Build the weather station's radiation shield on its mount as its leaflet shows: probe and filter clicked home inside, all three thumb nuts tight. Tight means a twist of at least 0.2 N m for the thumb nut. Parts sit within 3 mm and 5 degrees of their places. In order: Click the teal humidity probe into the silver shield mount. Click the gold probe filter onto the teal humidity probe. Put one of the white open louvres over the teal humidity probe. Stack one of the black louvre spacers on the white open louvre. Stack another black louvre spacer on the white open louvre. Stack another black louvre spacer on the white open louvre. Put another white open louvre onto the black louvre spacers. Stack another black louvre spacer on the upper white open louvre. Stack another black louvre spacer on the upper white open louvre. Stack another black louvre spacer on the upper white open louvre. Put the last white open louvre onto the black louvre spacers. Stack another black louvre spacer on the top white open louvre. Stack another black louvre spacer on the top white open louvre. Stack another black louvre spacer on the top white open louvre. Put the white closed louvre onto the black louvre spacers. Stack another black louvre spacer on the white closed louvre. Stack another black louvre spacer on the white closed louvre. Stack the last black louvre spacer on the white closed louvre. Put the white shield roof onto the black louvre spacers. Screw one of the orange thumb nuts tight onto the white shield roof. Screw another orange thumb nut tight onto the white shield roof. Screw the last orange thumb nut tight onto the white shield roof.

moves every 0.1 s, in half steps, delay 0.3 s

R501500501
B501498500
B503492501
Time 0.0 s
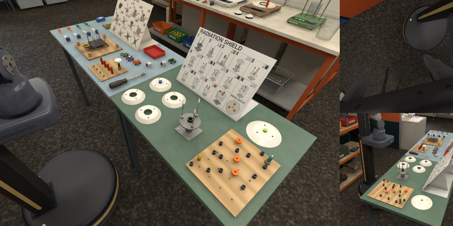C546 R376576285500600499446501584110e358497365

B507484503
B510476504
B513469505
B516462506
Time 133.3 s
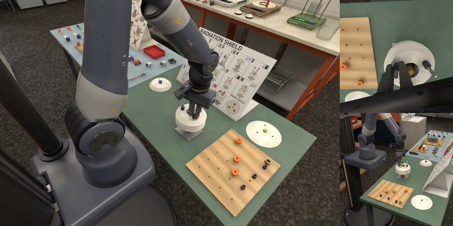C546 R525628370500600500419500558013e484502342

R500500500500500500510
R499498499500500500507
hold
hold
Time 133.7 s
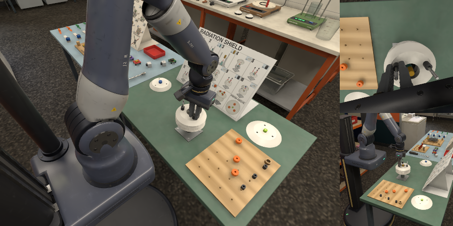C546 R525628370500600500419500558014e485502342

hold
hold
R500482500
R500458500500500500514
R497432506
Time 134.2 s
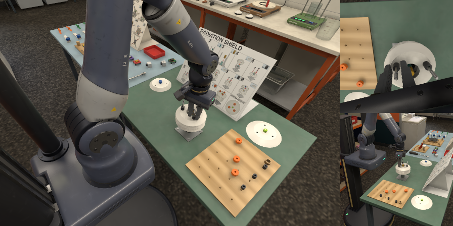C546 R525628370500600500419500558020e484502342

R492418518500502500500
R483442552500518500500
R473476583500534500500
R467496599500538500500
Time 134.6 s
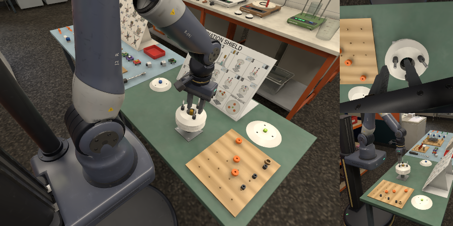C546 R525617371500600500419500558034e478499338

R464504599500536500500
R463510601501534501500
R463518598501532501500
R463526595501538499500
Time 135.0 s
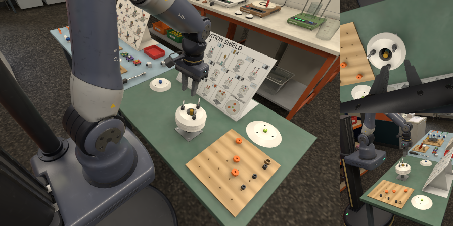C546 R519612389500600499434501575034e475499341

R463534595501542499500
R463538592503542500500
R462544591501540501500
R462548588501538501500
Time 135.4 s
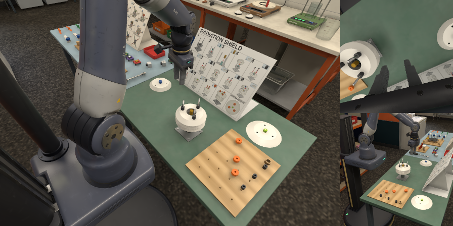C546 R511616411501600499457501590034e477503354

R462548588501536499500
R462546588501538499500
R462546585503536500500
R463548586503536500500
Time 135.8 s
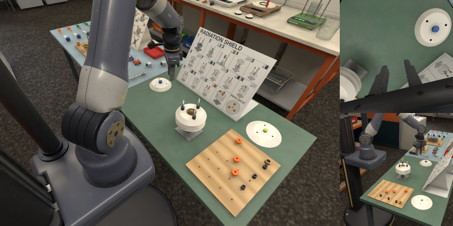C546 R503626430500600499486501599034e478511370

R465546585503536500500
R468548574500532500500
R474548557500526500500
R485540533503516500500
